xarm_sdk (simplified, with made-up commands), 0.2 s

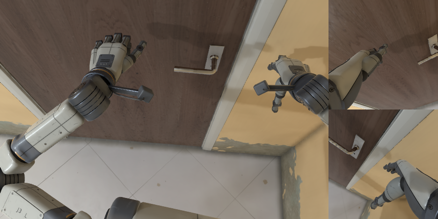R 483 -175 1105, 1 2 -100, 100 2 1, 96, tips 15 -12 123, 21 106 124, 4 106 125, -13 107 122, -28 104 102. L 479 207 1163, 30 -9 -95, -96 -2 -30, 0, tips 64 -96 80, 23 -80 105, 4 -84 111, -13 -78 105, -32 -68 91. Camera 90 76 1886, 37 3 -93, 8 -100 0
right.set_servo_cartesian([483.3, -175.1, 1105.2, 179.3, -1.1, 91.0])
right.set_gripper_position(850)
right.move_thumb(14.9, -12.0, 123.1)
right.move_index(21.1, 105.6, 124.2)
right.move_middle(3.9, 106.3, 125.3)
right.move_ring(-12.5, 106.7, 121.6)
right.move_little(-28.2, 104.4, 102.2)
left.set_servo_cartesian([478.9, 207.3, 1163.0, -162.7, -5.3, -90.2])
left.set_gripper_position(0)
left.move_thumb(64.3, -95.6, 79.7)
left.move_index(22.8, -80.1, 104.7)
left.move_middle(4.4, -84.1, 111.1)
left.move_ring(-13.4, -78.1, 105.4)
left.move_little(-31.5, -68.4, 91.2)

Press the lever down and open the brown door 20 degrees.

right.set_servo_cartesian([460.4, -199.8, 1104.3, 178.8, -2.0, 91.5])
left.set_servo_cartesian([490.8, 158.6, 1131.9, -149.0, -8.2, -97.0])
left.move_thumb(64.0, -96.2, 79.5)
left.move_index(22.8, -80.8, 105.5)
left.move_middle(4.4, -84.0, 111.1)
left.move_ring(-13.4, -78.0, 105.3)
left.move_little(-31.5, -68.3, 91.1)
